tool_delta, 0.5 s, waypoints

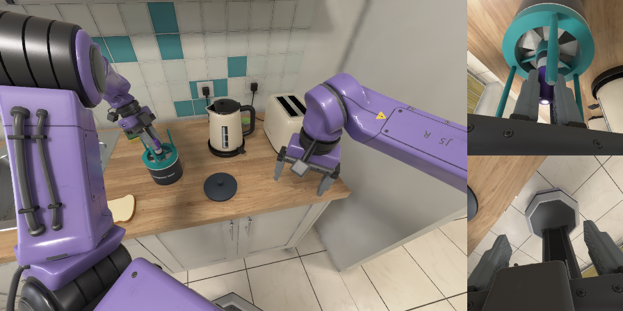R 161 349 256, 0 100 0, 90 0 -44, 94. L -276 406 461, 35 93 -14, 38 0 93, 18. Base. Camera 1483, 0 71 70, 100 0 0

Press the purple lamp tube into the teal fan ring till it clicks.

R500500500 L502500511500500500482 B500500500
